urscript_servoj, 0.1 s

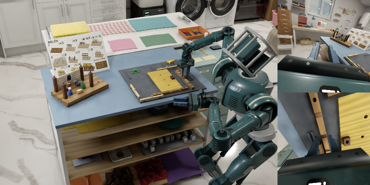R joints 46 127 -53 128 -71 74 -92, 226 -473 55, 0 -1 -100, 99 16 0, 34. L joints 84 28 -90 137 -6 -94 -92, 455 13 187, 97 -26 0, -26 -97 -1, 30. Torso joints 314. Base. Camera 963 1416 1225, -17 -82 -55, -98 20 0
servoj([0.7984, 2.2098, -0.9274, 2.2275, -1.2392, 1.2994, -1.6127]) # right
rq_move(177) # right
servoj([1.4658, 0.4886, -1.5782, 2.3878, -0.1115, -1.6371, -1.6121]) # left
rq_move(184) # left
set_torso([0.314])
set_base([0.000, 0.000, 0.0000])

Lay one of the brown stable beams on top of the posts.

servoj([0.7833, 2.1912, -0.9763, 2.2389, -1.2847, 1.2463, -1.5955]) # right
